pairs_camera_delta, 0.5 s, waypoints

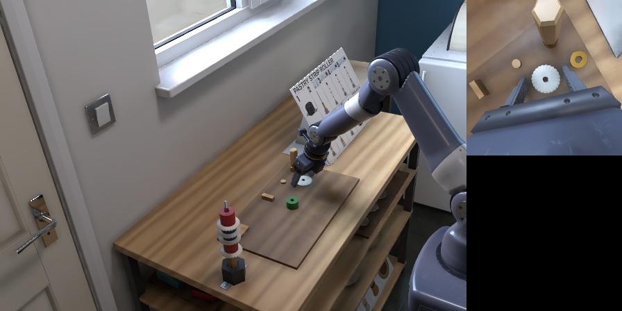R 229 74 1663, -17 64 75, 75 -40 52, 71. Base. Camera 984, -9 -85 -53

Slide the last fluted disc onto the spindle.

position x=+0 y=+0 z=+0 rotation rx=+0.1 ry=+0.0 rz=+0.0 grip=-44 | base forward=+0 left=+0 turn_left=+0.0
